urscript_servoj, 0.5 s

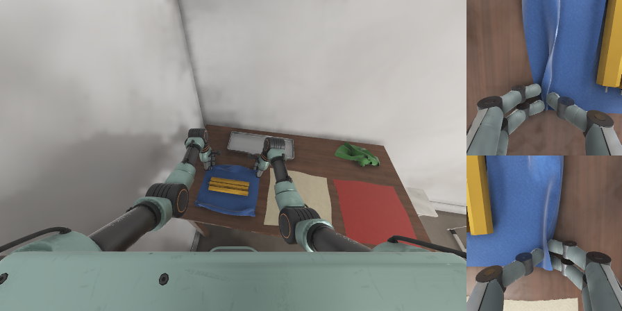R joints 22 -8 69 3 -90 13, 535 -126 817, 1 19 -98, 99 -16 -2, 2, tips 0 -9 141, 12 11 143, -12 10 143. L joints 35 -9 48 0 -85 -4, 576 126 814, -5 -12 -99, -99 16 3, 4, tips 0 12 142, 12 -12 144, -12 -7 143. Torso joints 807. Base. Head 0 55. Camera 126 0 1558, 57 0 -82, 0 -100 0
servoj([0.3830, -0.1449, 1.1957, 0.0582, -1.5630, 0.2190]) # right
rq_move(250) # right
set_thumb([0.000, -0.009, 0.141]) # right
set_index([0.012, 0.011, 0.143]) # right
set_middle([-0.012, 0.010, 0.143]) # right
servoj([0.6107, -0.1522, 0.8369, -0.0033, -1.4862, -0.0718]) # left
rq_move(247) # left
set_thumb([0.000, 0.012, 0.142]) # left
set_index([0.012, -0.012, 0.144]) # left
set_middle([-0.012, -0.007, 0.143]) # left
set_torso([0.807])
set_base([0.000, 0.000, 0.0000])
set_head([0.0010, 0.9590])

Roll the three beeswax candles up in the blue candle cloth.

servoj([0.4129, -0.1375, 1.1381, 0.0671, -1.5355, 0.2185]) # right
rq_move(255) # right
set_thumb([0.000, -0.002, 0.140]) # right
set_index([0.012, 0.004, 0.143]) # right
set_middle([-0.012, 0.002, 0.142]) # right
servoj([0.6536, -0.1484, 0.7585, 0.0056, -1.4508, -0.0698]) # left
rq_move(255) # left
set_thumb([0.000, 0.002, 0.139]) # left
set_index([0.012, -0.005, 0.142]) # left
set_middle([-0.012, -0.001, 0.142]) # left
set_base([0.000, 0.000, -0.0002])
set_head([0.0021, 0.9588])
